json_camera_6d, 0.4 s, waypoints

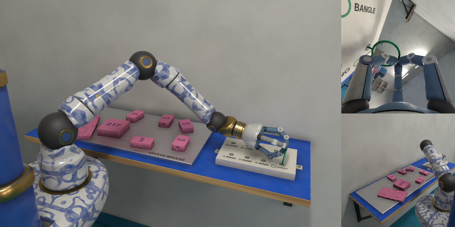R 381 110 1015, 87 32 -37, 13 -88 -45, 3, tips 0 -10 133, 9 5 132, -8 5 133. Base. Camera 584, 0 -92 -40
{"arm": {"position": [0.381, 0.110, 1.015], "rotation": [0.470, -0.349, 0.811, 0.130, -0.881, -0.454], "gripper": 0.003, "thumb": [0.000, -0.010, 0.133], "index": [0.009, 0.005, 0.132], "middle": [-0.008, 0.005, 0.133]}, "base": [0.000, 0.000, 0.000]}

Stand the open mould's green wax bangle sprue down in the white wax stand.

{"arm": {"position": [0.381, 0.110, 1.015], "rotation": [0.470, -0.348, 0.811, 0.131, -0.881, -0.454], "gripper": 0.010, "thumb": [0.000, -0.015, 0.133], "index": [0.013, 0.007, 0.132], "middle": [-0.012, 0.007, 0.133]}, "base": [0.000, 0.000, 0.000]}
